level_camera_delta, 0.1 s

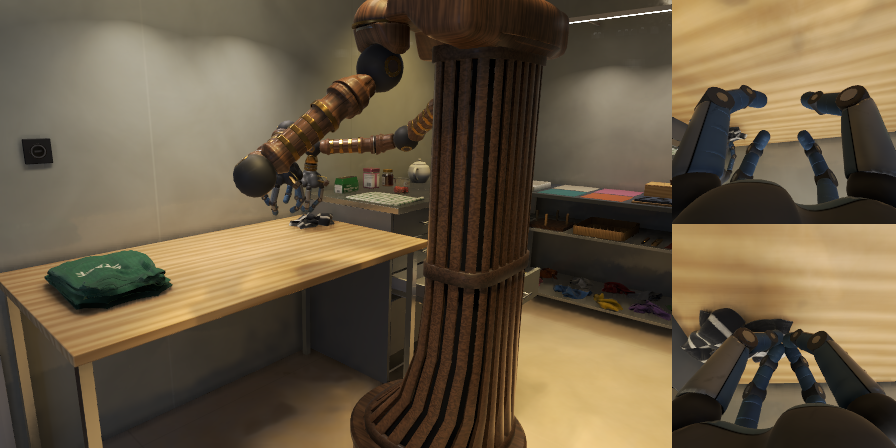R -133 416 2155, -10 99 7, -99 -10 -2, 10, tips 0 -15 180, 10 1 178, -1 15 180, -12 0 179. L -200 315 1701, -15 93 35, -31 29 -91, 72, tips 0 46 179, 46 0 179, 0 -46 179, -46 0 179. Base. Camera 1319, 0 22 98, 100 0 0

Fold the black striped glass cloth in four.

R501499505500500499505t500497499i507500501m500503499r496500500 L500500500500500500501t500499500i499500500m500500500r500500500 B500500500
